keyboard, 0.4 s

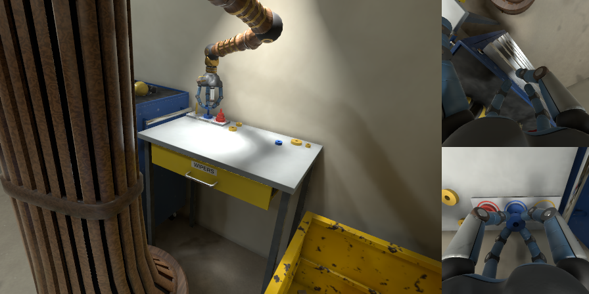R -33 396 1432, 0 100 0, -22 0 98, 37, tips 0 -29 179, 30 0 179, 0 28 178, -26 0 179. L -556 309 1241, 0 100 0, -43 0 -90, 20, tips 0 14 179, 140 0 161, 0 -26 179, -45 0 179. Base. Camera 1342, 3 41 91, 100 -8 0

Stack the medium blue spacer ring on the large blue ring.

R> f10 x15 index 0 -1 0
